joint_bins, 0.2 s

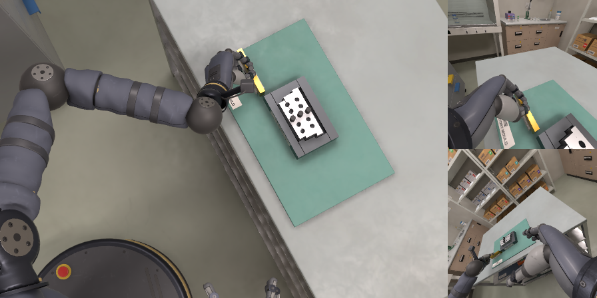R joints 32 19 -40 140 24 -82 115, 431 43 260, 14 94 -32, 94 -23 -26, 96, tips 15 -12 123, 21 106 124, 4 106 125, -13 107 122, -28 104 102. L joints 35 62 -46 100 14 -81 141, 586 483 66, 63 2 -78, 3 -100 0, 0, tips 15 -36 124, 17 -57 125, 7 -44 69, -10 -40 61, -21 -40 55. Torso joints 664. Camera 424 111 1327, 4 17 -99, 96 -28 0

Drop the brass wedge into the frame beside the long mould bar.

128 128 128 129 128 128 128 255 128 128 128 128 128 128 128 128 128 128 128 128 128 128 128 132 131 132 135 134 121 123 0 128 128 128 128 128 128 128 128 127 128 128 127 128 128 128 128
